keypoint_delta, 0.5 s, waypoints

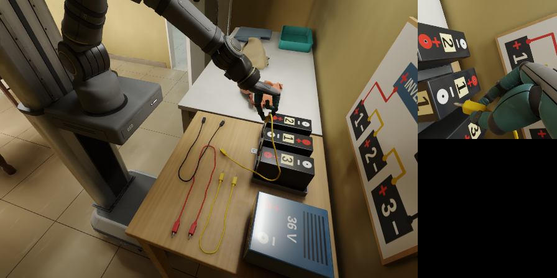R 179 365 460, 14 93 -33, 99 -13 8, 2, tips 14 29 104, 14 50 105, 5 38 52. Base. Camera 545, 1 71 71, 100 -2 0

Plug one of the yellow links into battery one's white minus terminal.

R523552549514446415504451421t501512496i502489496m500500500 B500500500
